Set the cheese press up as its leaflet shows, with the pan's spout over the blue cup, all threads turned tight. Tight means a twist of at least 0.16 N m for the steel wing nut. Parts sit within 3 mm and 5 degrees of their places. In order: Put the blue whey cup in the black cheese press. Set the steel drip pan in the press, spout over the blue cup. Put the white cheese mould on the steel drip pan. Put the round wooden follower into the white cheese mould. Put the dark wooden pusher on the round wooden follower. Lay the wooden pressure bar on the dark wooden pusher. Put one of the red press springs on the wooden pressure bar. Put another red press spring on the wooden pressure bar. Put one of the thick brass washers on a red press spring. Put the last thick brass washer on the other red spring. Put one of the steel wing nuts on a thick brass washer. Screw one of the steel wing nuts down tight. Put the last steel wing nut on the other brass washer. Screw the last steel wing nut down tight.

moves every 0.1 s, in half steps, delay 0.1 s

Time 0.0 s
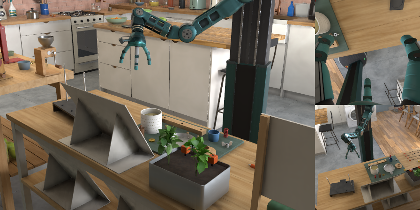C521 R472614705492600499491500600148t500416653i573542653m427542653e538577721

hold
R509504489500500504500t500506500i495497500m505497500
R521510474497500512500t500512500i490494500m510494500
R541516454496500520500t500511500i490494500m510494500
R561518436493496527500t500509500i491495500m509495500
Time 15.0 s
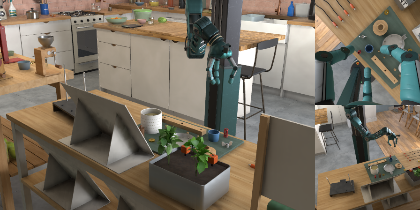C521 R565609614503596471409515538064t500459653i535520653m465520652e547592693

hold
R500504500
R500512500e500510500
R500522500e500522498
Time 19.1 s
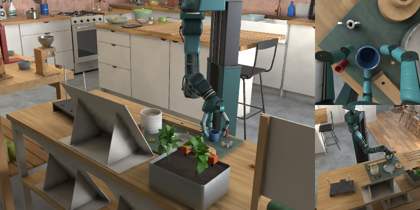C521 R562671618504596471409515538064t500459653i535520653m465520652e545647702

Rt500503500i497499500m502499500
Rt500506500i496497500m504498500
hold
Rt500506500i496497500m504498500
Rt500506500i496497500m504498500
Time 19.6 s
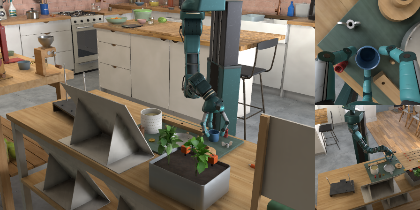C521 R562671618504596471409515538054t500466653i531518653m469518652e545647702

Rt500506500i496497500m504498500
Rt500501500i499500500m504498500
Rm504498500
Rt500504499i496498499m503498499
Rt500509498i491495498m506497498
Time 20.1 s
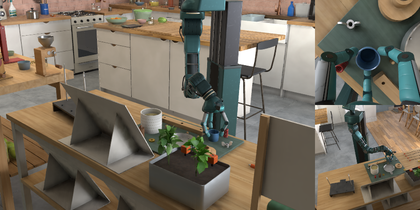C521 R562671618504596471409515538049t500468653i529517653m472516653e545647702

Rt500512496i487492495m510494496
hold
hold
Ri489493496m510494496
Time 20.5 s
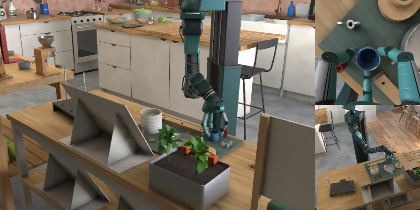C521 R562671618504596471409515538045t500471652i528516652m473516652e545647702

Ri489493496
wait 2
R498478504
R495456509500502500500
R479440530500504500500
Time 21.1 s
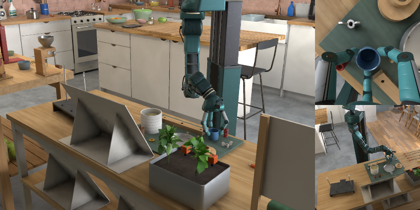C521 R562667619503596471409515538045t500471652i528516652m473516652e545646701

R462438554502508500500
R444452572502512500500
R431470581500516500500
R424488582500518500500
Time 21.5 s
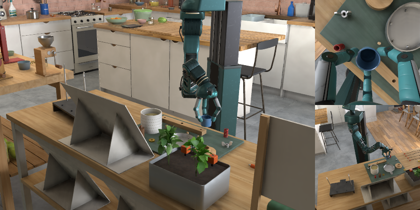C521 R551657633501595470412515546045t500471652i528516652m473516652e541649706

R422496582502520500500
R419502579502524500500
R417504577502526500500
R415506575502528500500
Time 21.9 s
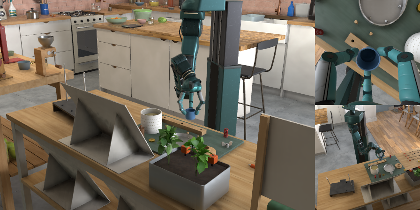C521 R535656649497595470421516559045t500471652i528516652m473516652e536654718

R413508573502528502500
R412510571502530502500
R410510568502534500500
R408510566502536500500
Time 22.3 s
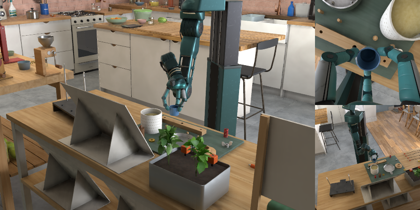C521 R516658664490596472436515575045t500471652i528516652m473516652e533657728

R408510564502536500500
R406510564502534502500
R405510562502534502500
R403510560502534502500
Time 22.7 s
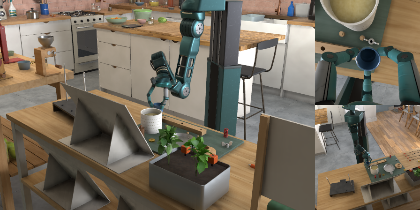C521 R497660678484596476456515589045t500471652i528516652m473516652e531658735

R403510558500534500500
R401510555500530500500
R401510555502528502500
R399508553502524502500t500509497i489492496
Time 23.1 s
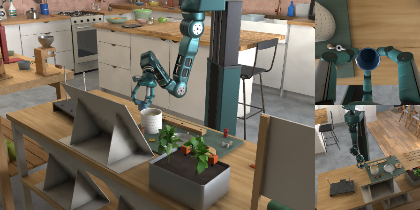C521 R476662690479596480477515596045t500471652i528516652m473516652e526657738

R398506551502520500500i489492496
R398506549502516500500i489492496
R398506549502512502500i489492496
R398506547502508502500i489492496
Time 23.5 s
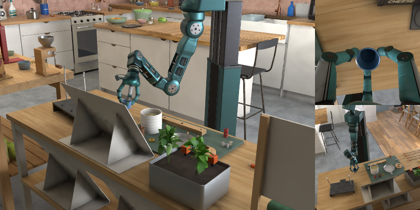C521 R455664700478596483488514598045t500471652i528516652m473516652e515653740

R396504547i489492496
R396502545502500500500i489492496
R397502541502496500500i489492496
R399502537502494500500i489492496
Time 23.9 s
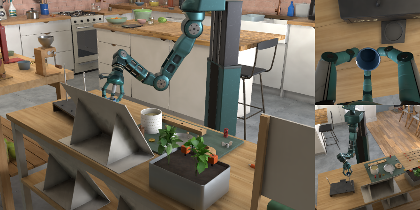C521 R433665710478596484488513598045t500471652i527516652m473516652e500646742

R406502534i490492496
R425500526500498502500i490492496
R450500517500498502500i490492496
R475500507i490492496
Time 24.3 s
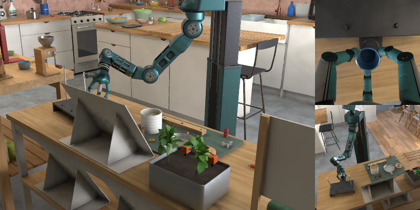C521 R417665716479596484486513598045t500471652i528516652m473516652e488637745

Ri490492496
Ri490492496
Ri490492496
Ri490492496
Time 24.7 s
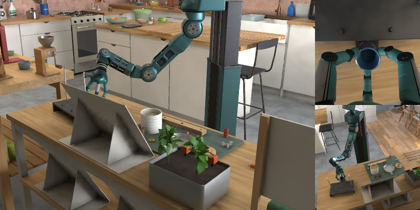C521 R416665716478596484486513598045t500471652i528516652m473516652e487636745

Ri490492496
R498504498i490492496
R497510494i490492496
R495520493i490492496
R496530498i490492496
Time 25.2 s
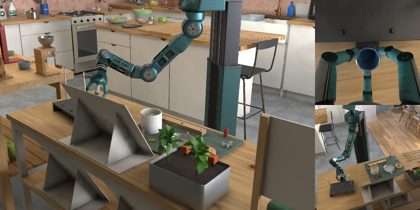C521 R415667715478596484486513598045t500471652i528516652m473516652e488637745

R500532500i490492496
R500524500i490492496
R500514500i490491496
Ri490491496
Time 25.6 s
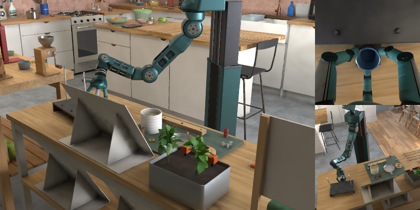C521 R415673715478596484486513598045t500471652i528516652m473516652e489638745

Ri490491496
Ri490491496
Ri490491496
Rt500505498i495496498m505497498
Rt500499500i499500500m501500500
Ri501500500m499500500
Rt500499500i501501500m499501500
Rt500498500i502501500m498501500
Rt500497500i502501500m497501500
Rt500494500i504502500m496503500
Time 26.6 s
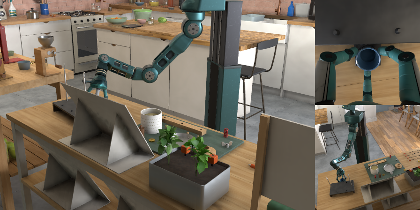C521 R415673715478596484486513598051t500467653i530517653m471517652e489638745

Ri502501500m497502500
Rt500497500
hold
R500488500
R500466500
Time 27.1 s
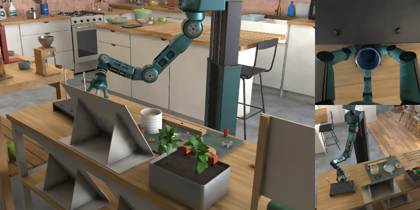C521 R415673715478596484486513598058t500463653i532519653m468519652e489638745

R507440491500498502500t500495500i505503500m495503500
R517424472499492506500t500489500i510506500m490506500
R532422449497486510500t500484500i514508500m486508500
R542430428497482512500t500482500i516509500m485509500
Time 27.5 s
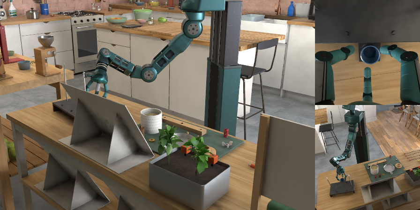C521 R417660711475595483482513598072t500456653i538522653m462522652e488636742

R552442417496478516500t500482500i516509500m484509500
R554450413494474517500t500482500i516509500m484509500
R556456414494474517500t500483500i516509500m484509500
R558460412492474519500t500482500i516509500m484509500
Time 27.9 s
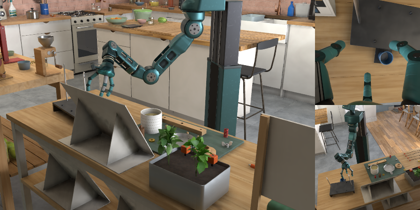C521 R428647694468591475465513593116t500433653i557533653m443533653e491638734

R560464410492472521500t500487500i513508500m487508500
R560468410489470523500t500492499i508505499
R562474410489470523500t500496499
R565478409487470523500t500498500
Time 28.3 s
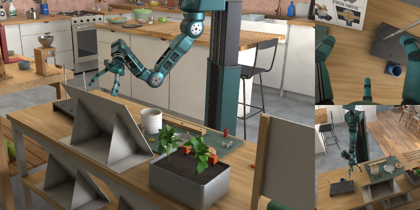C521 R440640674460583462445511583148t500417653i573542653m427542653e497641727

R566482411488470521500t500499500
R566486411488472521500
R566488411490472519500
R568492411490470517500
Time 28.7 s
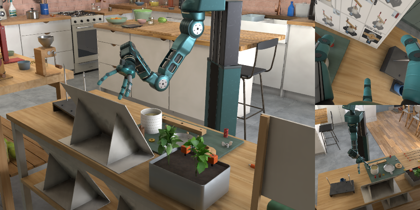C521 R454636655457573447427506569148t500416652i573542652m427542653e505644720

R570494413494470513500
R572498413499472510500
R574502414503474506500
R576506416508474503500
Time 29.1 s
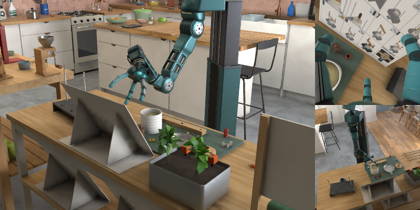C521 R469635636462568437415500552148t500416652i573542652m427542653e510643711

R578510418514472500500
R579512422521472496500
R578516428527476493500
R576520434529478493500
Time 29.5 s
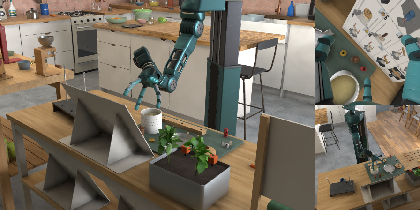C521 R486638619475576440406496534148t500416652i573542652m427542653e513636698

R573524442531478491500
R570528451533480492500
R569530461533482494500
R568534469533482494500
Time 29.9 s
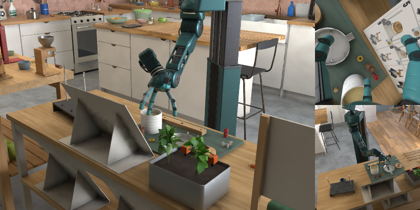C521 R501644607487589457402495519148t500416652i573542652m427542653e517625685

R567538477535482494500
R566542487535484494500
R564546501535486494500
R559548515535486494500
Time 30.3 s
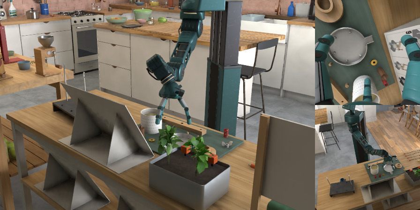C521 R516652604496598480400497506148t500416652i573542652m427542653e522614675

R546542521529488495500
R530532519523494496500
R515518514514498498500
R505506507
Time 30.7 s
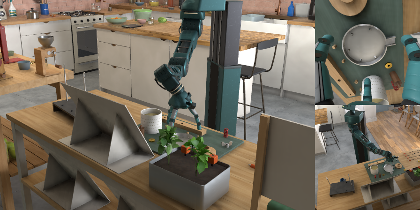C521 R524660608499600499400499499148t500416652i573542652m427542653e525608672

hold
hold
R500518500
R498538500
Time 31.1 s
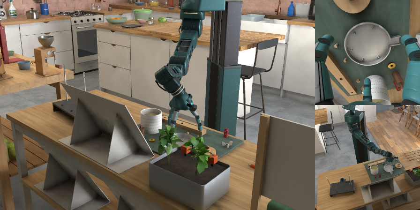C521 R525661609500600500400500498148t500416652i573542652m427542653e525608672

R498550500
R498550500
R500544500
R500534500
